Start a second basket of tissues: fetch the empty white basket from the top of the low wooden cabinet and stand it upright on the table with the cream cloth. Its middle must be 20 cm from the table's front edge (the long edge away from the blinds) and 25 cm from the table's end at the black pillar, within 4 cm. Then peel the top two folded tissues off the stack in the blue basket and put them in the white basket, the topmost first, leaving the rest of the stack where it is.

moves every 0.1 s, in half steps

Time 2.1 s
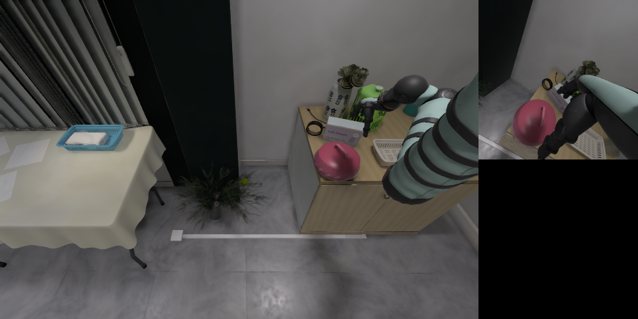C548 R607628411500600500502500600096t515488623i526605624m505606625r484606622l460602603e589598321

hold
B500495500
B500484500
B500469500
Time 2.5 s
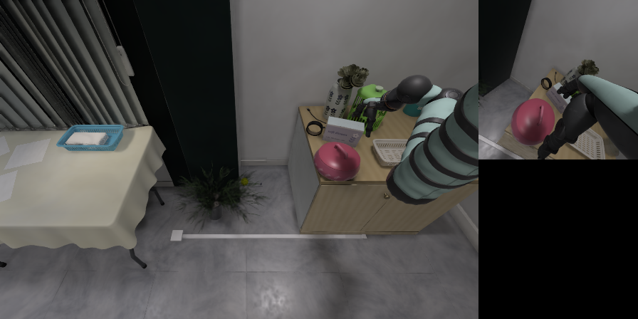C548 R611628411500600500502500600096t515488623i526605624m505606625r484606622l460602603e591599321

B500456500
B499447500
B499444500
B500446500
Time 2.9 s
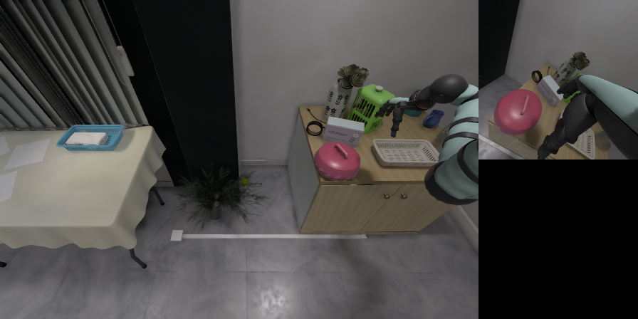C548 R635628410500600500502500600096t515488623i526605624m505606625r484606622l460602603e613598321

B500453501
B500465501
B500480500
hold
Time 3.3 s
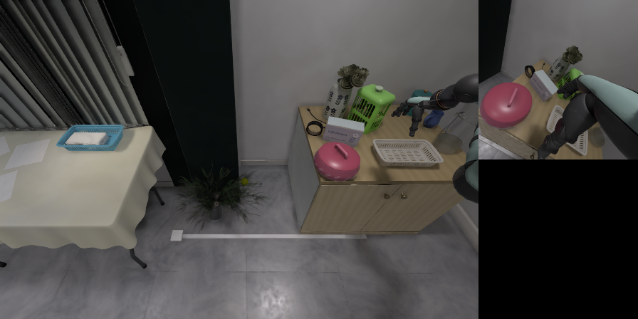C548 R648628410500600500502500600096t515488623i526605624m505606625r484606622l460602603e629598320

hold
hold
hold
hold
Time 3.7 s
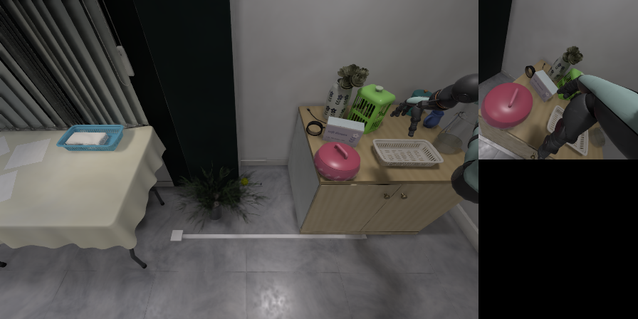C548 R647628410500600500502500600096t515488623i526605624m505606625r484606622l460602603e629598320

R520506506503498495500t500501500i500499500m500499500r500499500l500499500
R542516513508498491500t500504501i500496501m500496500r500496500l501497502
R563524518511496488500t500507501i499493501m500492500r501492500l501495503
R579528521514494483500t500509501i499491501m500490500r501490500l502493504
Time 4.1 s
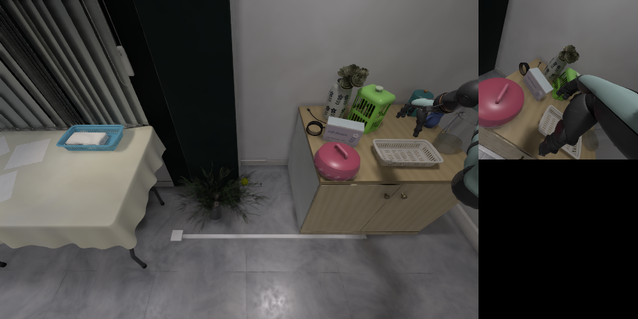C548 R658632414507600506499494600091t515493624i525599626m505600625r484600622l461598605e628599317

R592530525516494479500t500511500i499490500m500489500r501490500l502493503
R594534521514496478500t500511500i499490500m500489500r501490500l502493503
R594532524517496478500t500511500i499490500m500489500r501490500l502493502
R593532526517494478500t500511500i499490500m500489500r501489500l502491502
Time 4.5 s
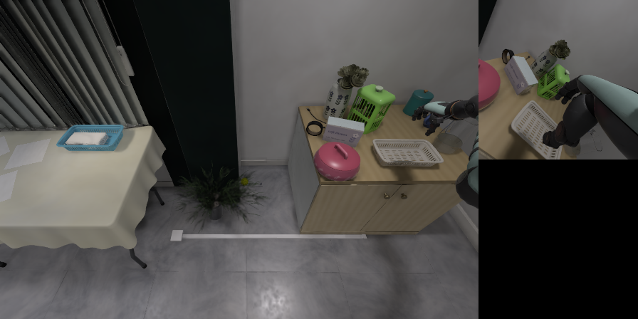C548 R679639419521596517493484598064t515507624i524586626m505586625r486587622l463588609e630599317

R592534525516494479500t500506500i499489500m500489500r501489500l502490501
R592534525516494479500t500504500i500496500m500495500r500495500l501495500
R592532525516496479500t500503500i500496500m500496500r500496500l501497500
R585530523516496479500t500504500l501497500
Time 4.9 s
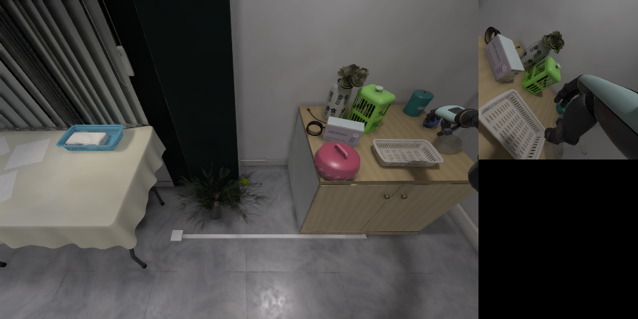C548 R699646425534590529486474596050t515513624i523579626m505578625r486579622l465580610e638596322

R571526520514496483500t500499500i500499500m500499500
R553520514509496487500t500504500i500497500m500498500
R529510507504498493500t500501500i500499500m500499500l500501500
Rt500503500i500498500l500500499
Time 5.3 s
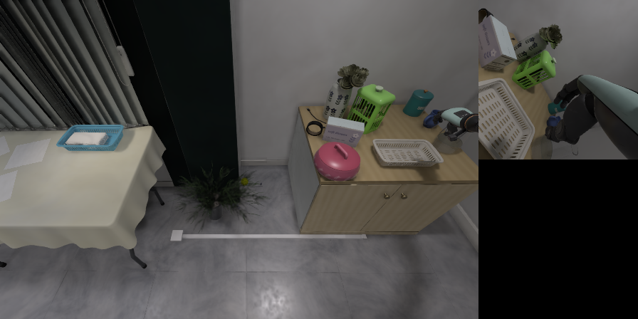C548 R709650427540585534482470594046t515516624i523576626m505576625r486578622l465578610e646592326

Ri500501500m500501500
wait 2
Rl500500501
R499500502
hold
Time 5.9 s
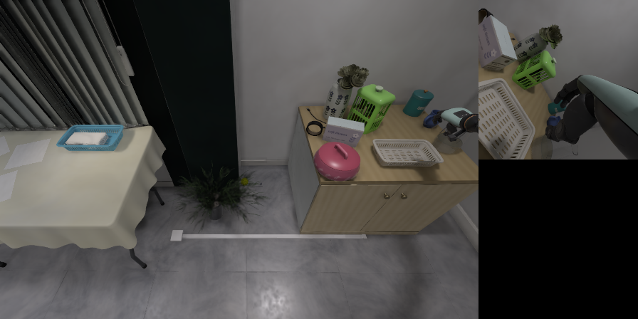C548 R708650428540585534482470594046t515517624i523577626m505577625r486578622l465578610e646592326

R499500502
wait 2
R500502500
R500510500e500510500
R500522500e500524500
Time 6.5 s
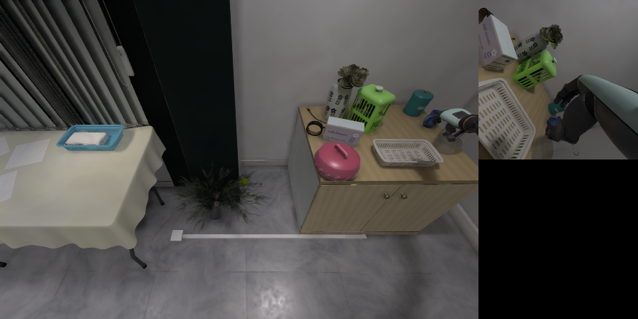C548 R708651428540585534482470594046t515517624i523577626m505577625r486578622l465578610e646593326

R500534500e500536500
R500544500e500540500
R500552500e503540502
R500550500e502540501
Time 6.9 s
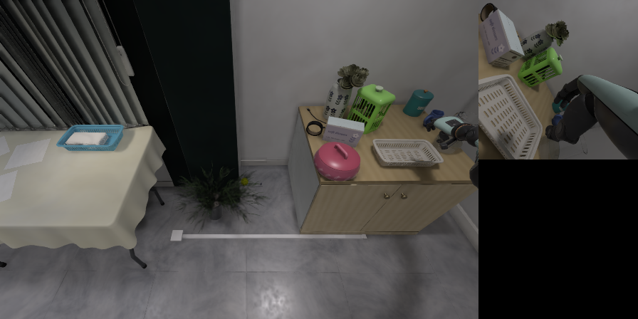C548 R708662428540585534482471594046t515517624i523577626m505577625r486578622l465578610e646601327

R500542500e500542500
R500540500e500542500
R500540500e500540500
R502538501e500540500
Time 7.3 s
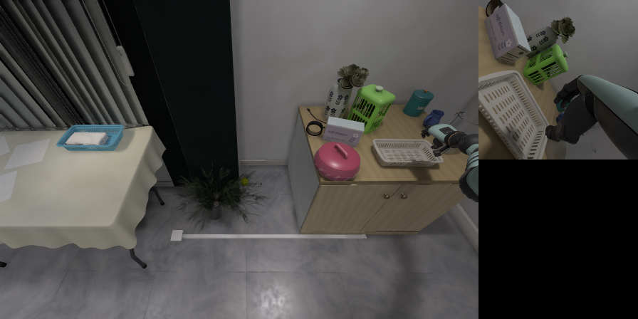C548 R708671428540585534482470594046t515517624i523577626m505577625r486578622l465578610e646610327

R502538501e500542500
R500544500e500542500
R499544497e500542500
R500540500e500540500
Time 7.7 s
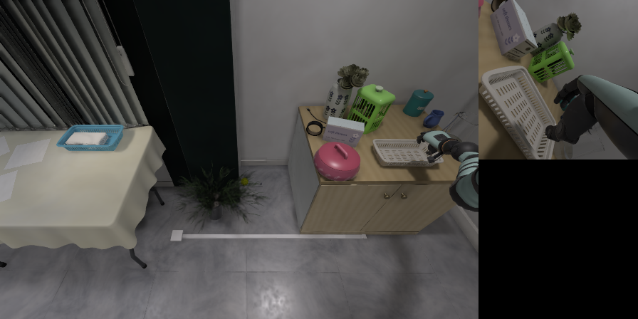C548 R708680428540585534482470594046t515517624i523577626m505577625r486578622l465578610e646619327

R500538500e500540500
R500538500e500540500
R500540500e500540500
R500540500e500540500
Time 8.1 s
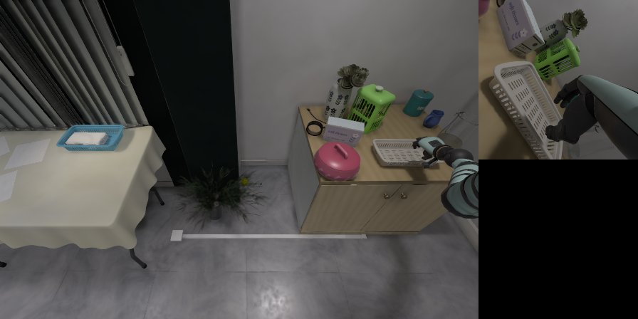C548 R708689428540585534482470594046t515517624i523577626m505577625r486578622l465578610e646628327

R500536500e498540499
R500528500e497542498
R500516500e497532498
R500506500
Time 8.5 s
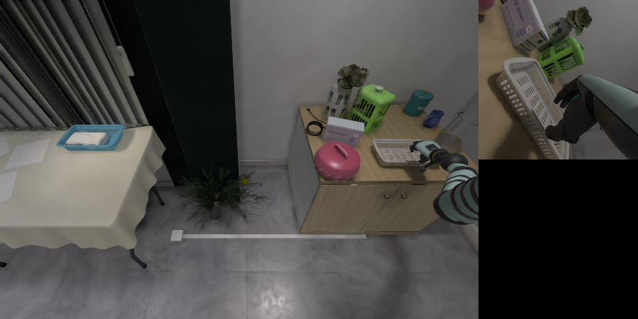C548 R708694428540585534482470594046t515517624i523577626m505577625r486578622l465578610e646636326

hold
hold
hold
hold
R501510506500502493500
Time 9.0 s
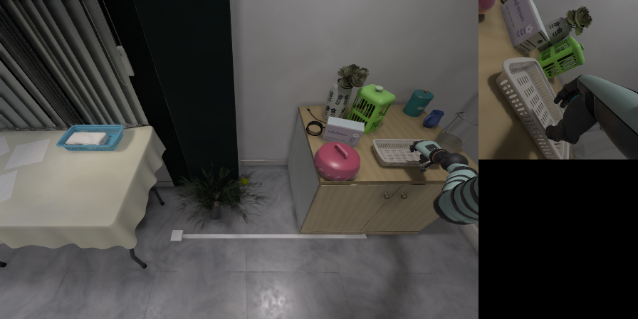C548 R708694428540585534482470594046t515517624i523577626m505577625r486578622l465578610e646636326

R503522509500502486500
R501536513499504480500
R504546515498504474500
R502556511498504482500
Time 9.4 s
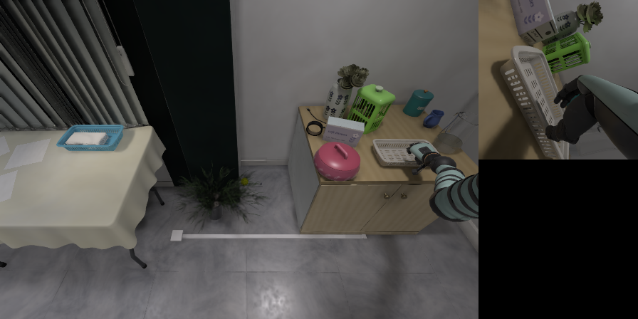C548 R710701430552579532480474595046t515517624i523577626m505577625r486578622l465578610e644636329

R503560507
R502550504
R502532504
R499516502
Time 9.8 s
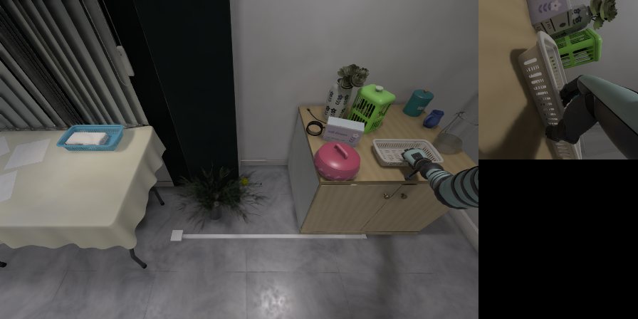C548 R710711432555577532481475595046t515517624i523577626m505577625r486578622l465578610e649631336

hold
hold
Rt500502500i500497500m500498500r500498500
Rt500505500i499494500m500495500r500495500l501497500
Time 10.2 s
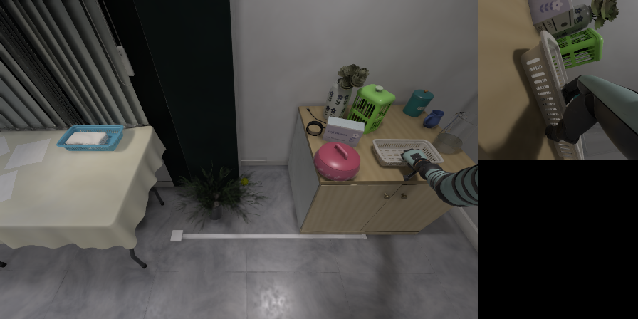C548 R710712432555577532481475595045t515517624i523577626m505577625r487577622l465578610e649630337

Rm500495500
Rt500504500i499494500m500495500r500495500
Rt500504500i499494500m500495500r500495500l501497500
Rt500504500i499493500m500495500r500495500
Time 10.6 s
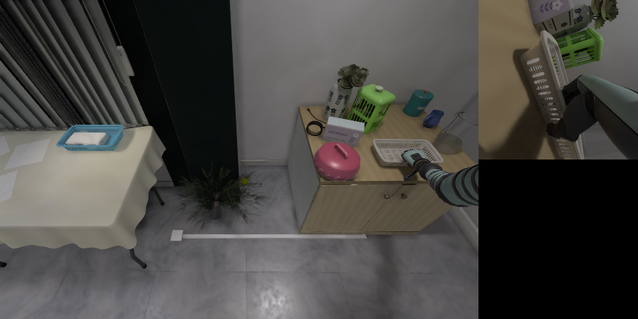C548 R710712432555577531481475595032t515522624i522569626m505571625r487571622l466574610e649630337

Rt500504500i499493500m500495500r500495500l501497500
Rt500504500i499493500m500495500r500495500l501496500
Rt500504500i499493500m500495500r500495500
Rt500504500i499493499m500495500r500495500l501496499
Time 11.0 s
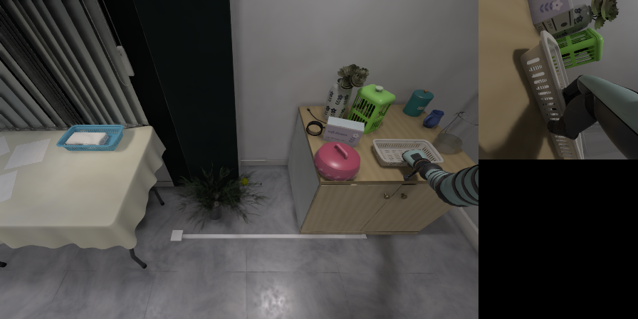C548 R710712432555577531481475595020t515527624i522560626m505564625r488565622l467570610e649630336

Rt500505500i499493499m500495500r500495500l501494499
Rt500505500i499494500m500495500r500494500l501495500
Rt500505500i500495500m500495500r500494500l501496500
Rt499505500m500495500r501494500l501496500
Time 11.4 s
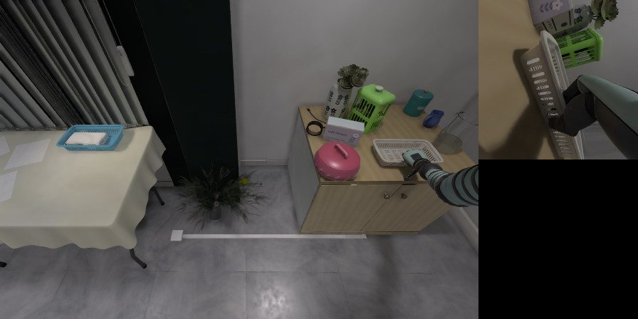C548 R710712432555577531481475595008t516533625i521553626m505558626r488558622l468564609e649630336

Rt499505500m500495500r501494500l501495500
Rt500503500m500494500r500495500
Rt501506498i500496499m500499499r500495500l501495500
Rt502518493i499489495m500497497r500495500l501493500
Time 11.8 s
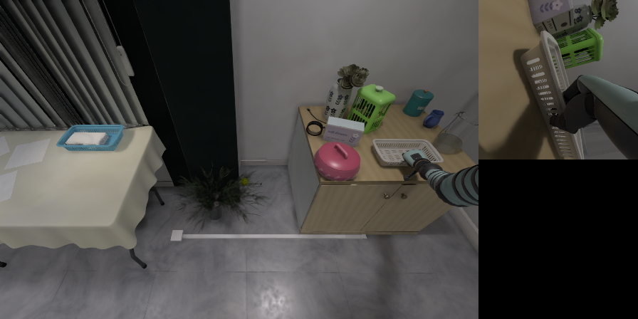C548 R710712432555577531481475595001t515536625i521552626m505552625r489551622l469559609e649630336

Rt503528487i499483492m500495496l502491500
Rt503529486i498481491l502492500
Ri498481491m500494498r501492496
Rt504527487i498480491m500494497r501491495
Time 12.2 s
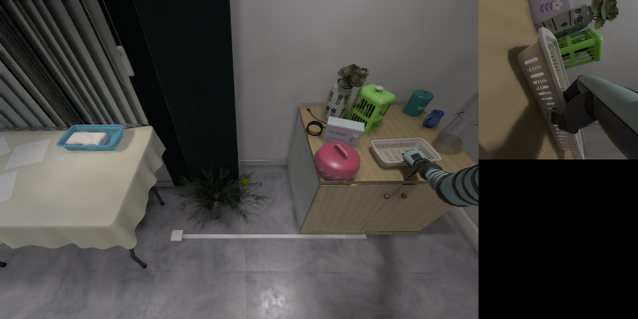C548 R710712432555577531481475595000t515539623i521551625m505551624r489550623l471549610e649630337

hold
Rr501493497
hold
R500496500
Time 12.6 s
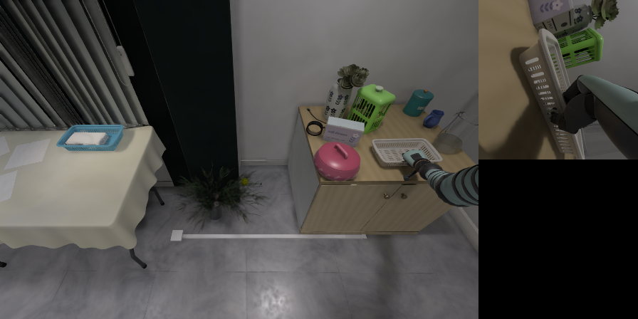C548 R710712432555577531481475595000t515539623i521551626m505550623r489548622l472548609e650630337

R500478500
R500454500
R498430499
R500412500501500498500
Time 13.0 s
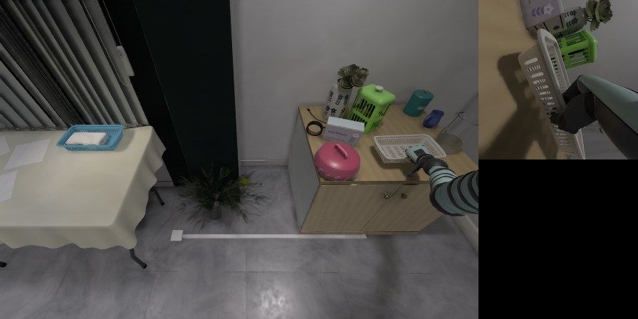C548 R710703431555577531481475595000t515539623i521551626m505550623r489548622l472548609e644635331

R500402500
R500398500
R497396498
R491400496
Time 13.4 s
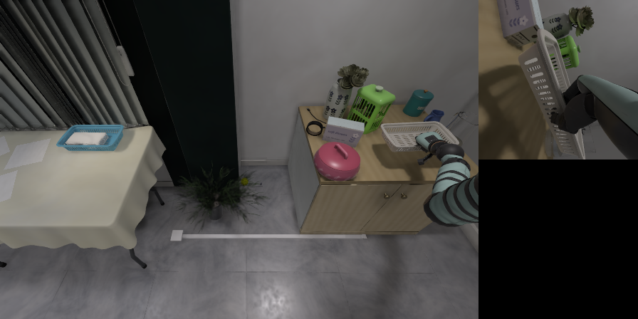C548 R710680431555577531481475595000t515539623i521551626m505550623r489548622l472548609e639639325

R471410486
R448424473
R427452461500498500500
R415478458
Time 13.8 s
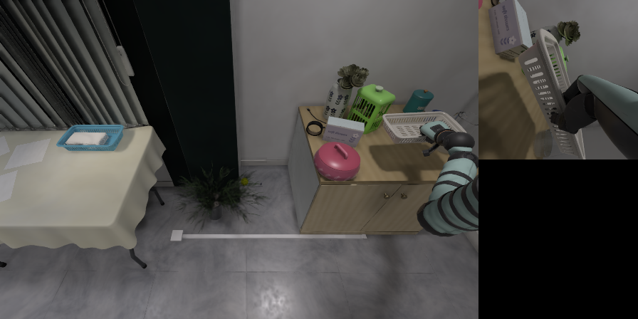C548 R699664426555577532480475595000t515539623i521551626m505550623r489548622l472548609e632643319

R410494455
R407500453
R409502452502498501500
R408504454t504527487i498480490m500496498
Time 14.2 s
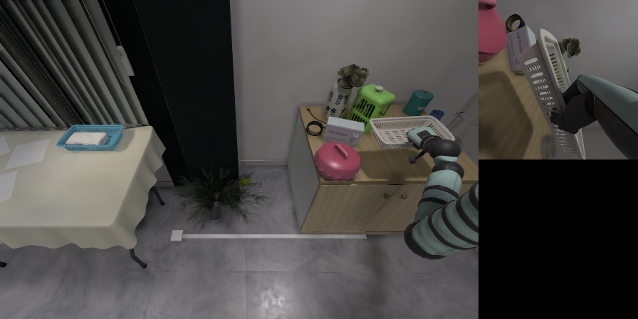C548 R679663415555577533479475595000t515539623i521551626m505550623r489548622l472548609e618647305

R409504452
R407502453
R409502452501498498500
R410502455
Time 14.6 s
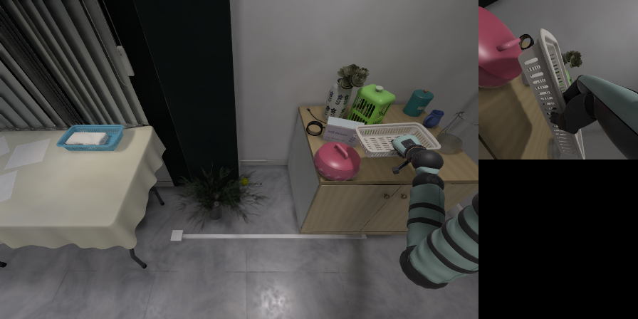C548 R658664405555577533479474594000t515539624i521550625m505550623r489548622l472548609e608647288

R414502455
R421502460
R429502462
R434502466500498500500
